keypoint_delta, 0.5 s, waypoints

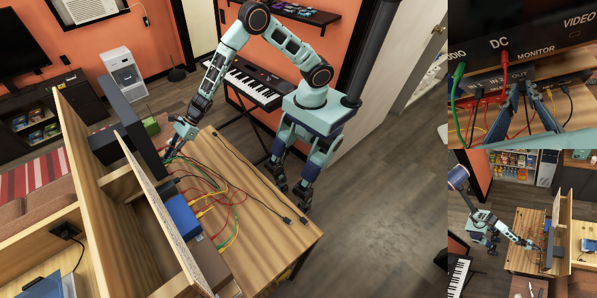R -322 702 603, -63 64 -45, -58 0 81, 19. Base. Camera 889, -8 74 66, 99 11 0

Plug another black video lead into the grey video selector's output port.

R495500496488500515510500484
